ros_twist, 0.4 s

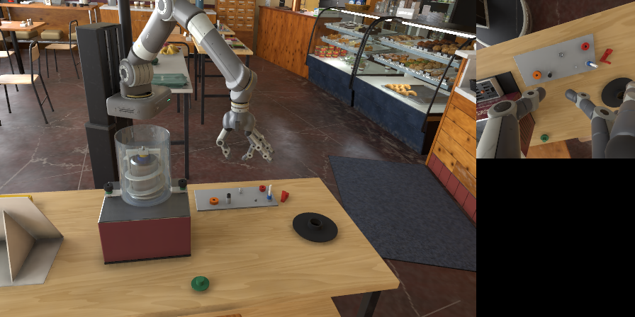R 591 -288 215, 1 0 -100, 99 10 1, 36, tips 0 -31 176, 30 125 157, 0 29 178, -30 122 159. Base. Camera 800 -1384 787, -16 87 -47, 97 21 6

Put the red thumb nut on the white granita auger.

twist: {linear: {x: 0.141, y: 0.158, z: -0.180}, angular: {x: 0.00, y: -0.01, z: 0.76}}
gripper: {position: 0.036}
thumb: {thumb_x: 0.000, thumb_y: 0.000, thumb_z: 0.000}
index: {index_x: 0.000, index_y: 0.000, index_z: 0.000}
middle: {middle_x: 0.000, middle_y: 0.000, middle_z: 0.000}
ring: {ring_x: 0.000, ring_y: 0.000, ring_z: 0.000}
cmd_vel: {linear: {x: 0.000, y: 0.000}, angular: {z: 0.000}}
